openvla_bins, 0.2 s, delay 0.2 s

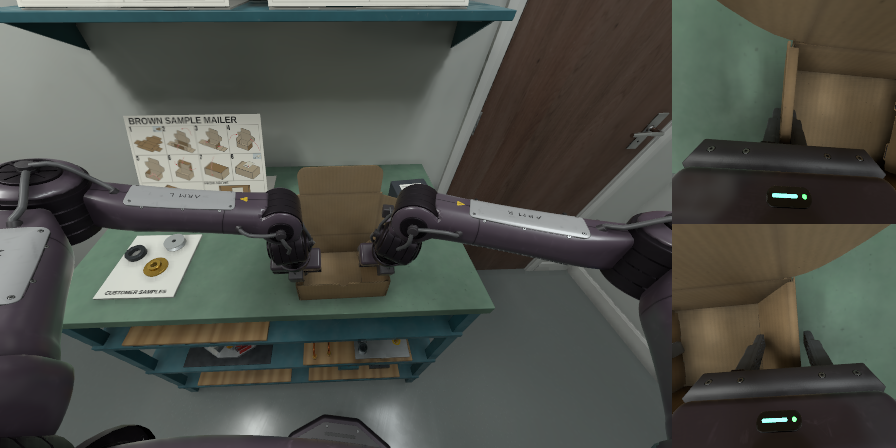R 104 99 638, -3 31 95, 100 -3 5, 55. L -92 125 649, -2 40 91, 100 -4 3, 9. Base. Head 6 46. Camera 577, 0 -69 -72

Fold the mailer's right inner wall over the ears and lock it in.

129 129 129 125 127 128 128 128 128 128 128 128 128 0 128 128 128 128 128
